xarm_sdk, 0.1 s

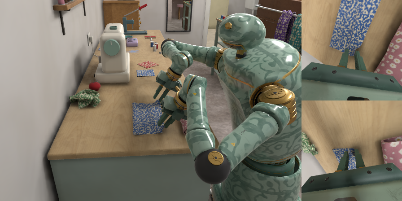R 516 -140 167, 50 -4 -87, -86 6 -50, 20. L 517 93 169, 47 -25 -85, -88 -13 -45, 20. Base. Camera 622 902 686, -6 -89 -46, -100 7 0
right.set_servo_cartesian([515.7, -140.0, 166.7, -150.0, -0.3, -94.2])
right.set_gripper_position(152)
left.set_servo_cartesian([517.2, 92.9, 168.7, -152.2, -16.5, -89.9])
left.set_gripper_position(152)
base.move(0.0, 0.0, 0.0)

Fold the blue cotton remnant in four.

right.set_servo_cartesian([508.2, -140.4, 180.5, -154.5, -0.3, -94.2])
left.set_servo_cartesian([508.6, 94.2, 180.4, -156.9, -15.6, -86.6])
base.move(0.1, 0.0, 0.0)
